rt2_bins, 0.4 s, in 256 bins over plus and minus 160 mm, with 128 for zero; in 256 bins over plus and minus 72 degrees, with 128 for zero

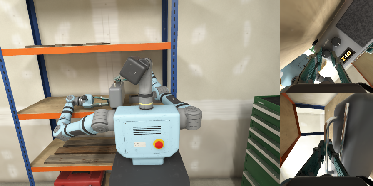R 476 201 1132, -6 95 -30, 1 -30 -95, 11. L 364 264 1005, 5 -100 -7, 59 -2 81, 26. Camera -669 10 1330, 97 2 -26, 1 -100 -4

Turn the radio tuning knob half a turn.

0 128 128 128 128 128 128 255 128 128 128 133 64 121 212
